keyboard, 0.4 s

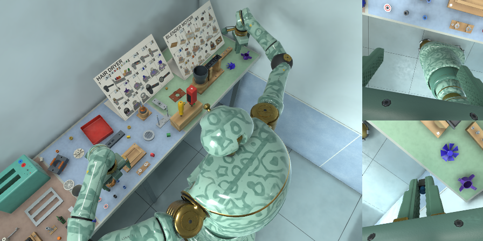R 271 1003 1026, 0 100 0, -23 0 97, 10. L -295 977 312, 0 100 0, 65 0 76, 110. Base. Camera 2029, -3 86 50, 100 4 0

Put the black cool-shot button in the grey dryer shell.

R> a70 f14 q14 x3
